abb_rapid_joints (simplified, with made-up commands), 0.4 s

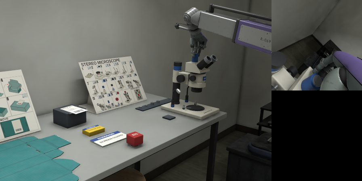R joints 29 99 213 -32 -82 62, 657 -446 326, -1 1 -100, -3 -100 -1, 39, tips 14 20 122, 24 74 123, 7 74 123, -8 30 74, -18 31 65. Torso joints 700. Base. Camera 62 1126 530, 51 -83 -24, -85 -53 3
MoveAbsJ [29.5,99.1,213.3,-32.3,-82.0,61.6], v10, fine, tool0;
g_MoveTo 38.8;
Set_thumb [14.3,20.3,122.1];
Set_index [23.6,73.7,122.6];
Set_middle [6.5,74.5,122.8];
Set_ring [-8.2,29.7,74.1];
Set_little [-17.6,31.2,65.0];
Set_torso [699.6];
Set_base [0.0,0.0,0.0];

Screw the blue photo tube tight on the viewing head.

MoveAbsJ [37.7,99.6,171.2,0.8,-62.9,-1.1], v500, fine, tool0;
g_MoveTo 39.7;
Set_thumb [15.3,20.4,122.1];
Set_index [23.6,74.4,122.6];
Set_middle [6.5,74.7,122.8];
Set_ring [-8.2,30.6,77.0];
Set_little [-17.6,31.1,69.1];
